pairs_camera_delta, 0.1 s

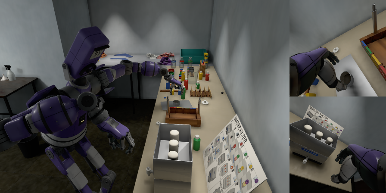R -91 198 778, 5 90 43, 94 10 -33, 45, tips 15 17 124, 24 77 125, 7 77 125, -10 40 66. L 257 -26 1649, 4 91 42, -100 7 -6, 71, tips 15 -4 124, 24 -89 125, 6 -90 126, -10 -40 66. Base. Camera 818, -4 -90 -43

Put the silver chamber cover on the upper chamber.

R: position x=+0 y=+0 z=+0 grip=-1 thumb thumb_x=+0 thumb_y=+0 thumb_z=+0 index index_x=+0 index_y=+0 index_z=+0 middle middle_x=+0 middle_y=+0 middle_z=+0 ring ring_x=+0 ring_y=+0 ring_z=-1 | L: position x=+3 y=+26 z=+22 rotation rx=+0.3 ry=+0.0 rz=-0.2 grip=-1 thumb thumb_x=+0 thumb_y=-1 thumb_z=+0 index index_x=+0 index_y=+0 index_z=+0 middle middle_x=+0 middle_y=+0 middle_z=+0 ring ring_x=+0 ring_y=+0 ring_z=+0 | base forward=+0 left=+0 turn_left=+0.0
